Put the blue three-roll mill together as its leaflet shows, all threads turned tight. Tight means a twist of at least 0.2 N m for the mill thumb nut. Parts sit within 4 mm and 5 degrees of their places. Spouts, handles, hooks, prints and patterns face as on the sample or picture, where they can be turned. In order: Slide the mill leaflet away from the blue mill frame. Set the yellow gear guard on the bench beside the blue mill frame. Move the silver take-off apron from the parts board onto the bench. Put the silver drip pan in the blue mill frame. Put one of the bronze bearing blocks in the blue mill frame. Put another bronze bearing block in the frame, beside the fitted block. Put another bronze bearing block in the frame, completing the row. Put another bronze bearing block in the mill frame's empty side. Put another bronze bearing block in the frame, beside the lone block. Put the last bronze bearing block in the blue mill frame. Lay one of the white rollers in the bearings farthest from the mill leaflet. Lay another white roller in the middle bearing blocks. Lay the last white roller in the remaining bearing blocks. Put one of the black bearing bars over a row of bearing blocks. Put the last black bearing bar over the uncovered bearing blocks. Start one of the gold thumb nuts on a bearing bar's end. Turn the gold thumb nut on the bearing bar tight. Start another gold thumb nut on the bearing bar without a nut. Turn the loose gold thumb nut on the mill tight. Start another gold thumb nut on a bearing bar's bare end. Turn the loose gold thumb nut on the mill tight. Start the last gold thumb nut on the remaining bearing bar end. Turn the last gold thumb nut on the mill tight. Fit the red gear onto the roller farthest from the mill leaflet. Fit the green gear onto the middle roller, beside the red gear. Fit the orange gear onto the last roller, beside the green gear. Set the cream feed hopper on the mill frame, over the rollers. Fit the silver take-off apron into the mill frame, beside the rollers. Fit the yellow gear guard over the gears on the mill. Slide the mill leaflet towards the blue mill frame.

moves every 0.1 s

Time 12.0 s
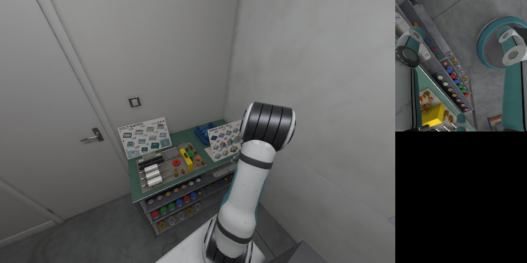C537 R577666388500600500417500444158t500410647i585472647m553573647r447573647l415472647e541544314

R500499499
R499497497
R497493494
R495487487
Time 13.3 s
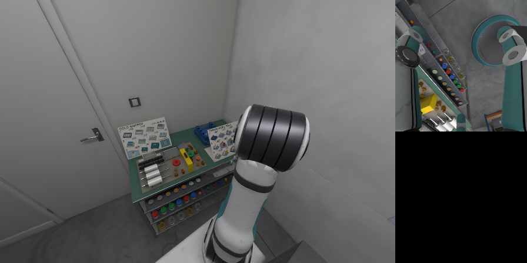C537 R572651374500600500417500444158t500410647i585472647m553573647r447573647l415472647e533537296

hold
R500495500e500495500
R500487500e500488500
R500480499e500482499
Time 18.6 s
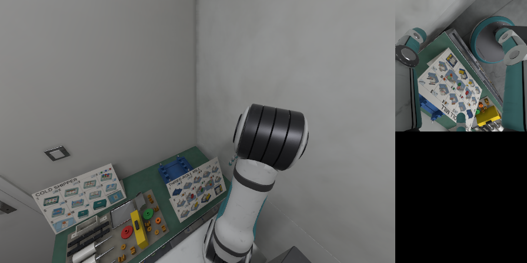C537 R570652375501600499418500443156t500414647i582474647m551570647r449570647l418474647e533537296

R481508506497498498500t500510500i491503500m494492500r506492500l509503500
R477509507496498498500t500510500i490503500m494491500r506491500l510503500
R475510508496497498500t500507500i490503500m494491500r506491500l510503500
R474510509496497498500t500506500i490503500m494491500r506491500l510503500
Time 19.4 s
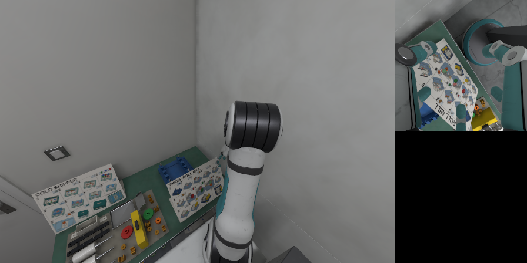C537 R550661381508599488422499437111t500432647i559481647m536550647r464550647l441481647e530539307

R475510508496497498500t500508500i489504500m493491500r507491500l511504500
R475511508496497498500t500509500i489504500m493491500r507491500l511504500
R475511508496497498500t500509500i489504500m493491500r507491500l511504500
R475510508496497499500t500509500i489504500m493490500r507490500l511504500
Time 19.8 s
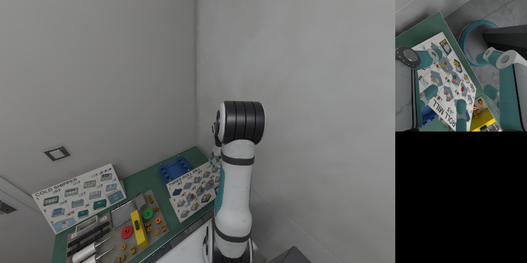C537 R537666385513597481426497433083t500444647i545485647m527538647r473538647l455485647e527543315

R475510507496497499500t500509500i489504500m493490500r507490500l511504500
R475510508496498498500t500510500i493502500m497495500r503495500l507502500
R475510508496498498500t500511500i494502500m497495500r503495500l506502500
R475511508496497499500t500511500i495501500l505501500
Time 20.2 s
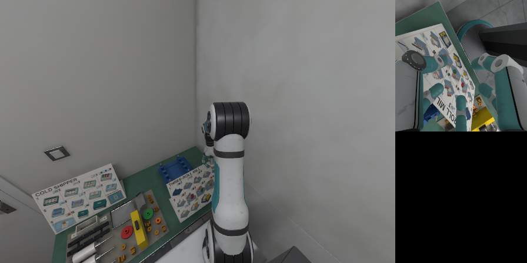C537 R526671389517595476428495431063t500456647i536488647m522530647r478530647l464488647e522547324

R475511507496497499500t500505499i498500499m499499499r501499499l502500499
R475510507496497499500t500507497i489504496m493491496r507491496l511504496
R476510508496497499500t500502500i499500500m499499500r501499500l501500500
R476510508496498498500t500500501i499500500m500499500r500499500l501500500
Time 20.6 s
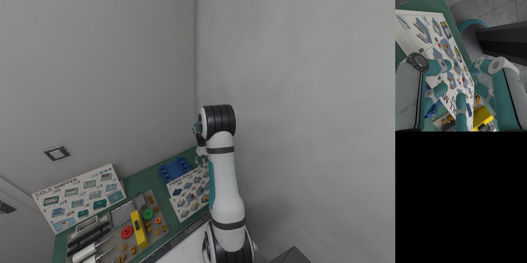C537 R515676393520593470431492428051t500463646i530490646m519526646r481526646l470490646e516553332

R475510507496498498500t500506498i492502497m495494497r505494497l508502497
R475510508496497499500t500500501i502499501m501502501r499502501l498499501
R475510508496497499500t500501500i501500501m500501501r500501501l499500501
R475511508495498499500t500499501i506498502m504505502r496505502l494498502
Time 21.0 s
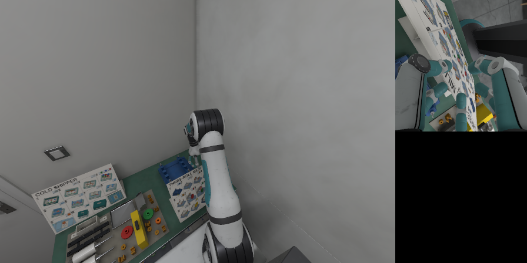C537 R503681396524590465434489426051t500464646i530490646m519526646r481526646l470490646e510560339

R476511507495498499500t500501500
R478510507496498499500
R481508506497498499500
R487505504498498499500l499500500
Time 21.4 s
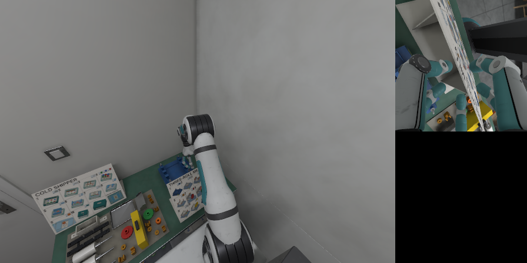C537 R494685399528587460436486425054t500465646i533489646m520528646r480528646l467489646e503569345

R492503502499499500500
R497501500
hold
R501499499
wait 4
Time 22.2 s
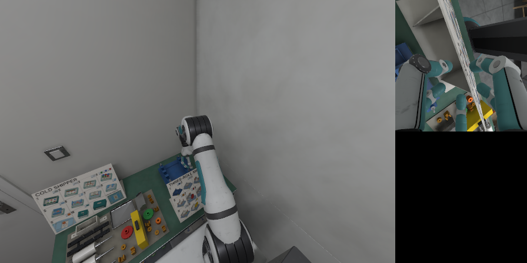C537 R492686400528587459436485425054t500465646i533489646m521528646r479528646l467489646e502571346

R502498498
hold
R501499499
hold
hold
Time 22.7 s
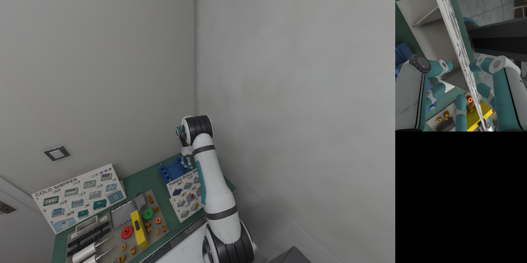C537 R493685399528587459436485425054t500465646i533489646m521528646r479528646l467489646e502571346

R501502497t500503500i497501500m498498500r502498500l503501500
R502506495t500504500i496502500m497496500r503496500l504502500
R504511493499499500500t500504500i496502500l504502500
R505515491t500504500i496502500m497496500r503496500l504501500
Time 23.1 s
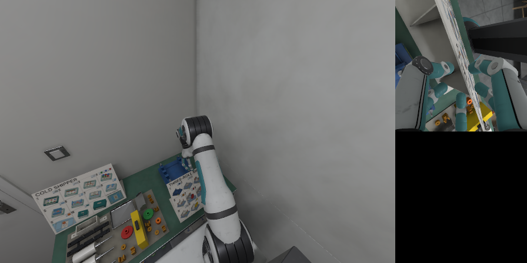C537 R494689397528587459437484424046t500469646i529491646m518525646r482525646l470491646e502572347

R505516491t500504500i496501500m497496500r503496500l505501500
R505513492t500504500i496501500m497496500r503496500
R504509494t500504500i495501500m497496500r503496500l505502500
R503505497t500504500i495501500m497496500r503496500l505502500
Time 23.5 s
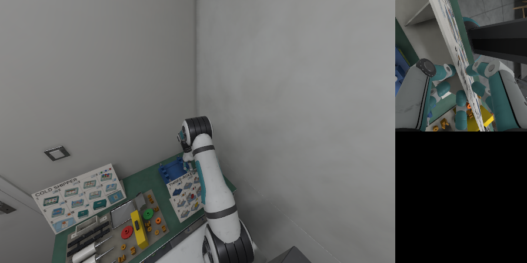C537 R495695394528587459437484424035t500474646i525492647m515521647r485521647l475492647e502573348

R502502498t500504500i495501500m497496500r503496500l505502500
Rt500504500i495502500m497496500r503496500l505502500
Rt500504500i495502500m497496500r503496500l505502500
Rt500504500i495502500m497496500r503496500l505501500
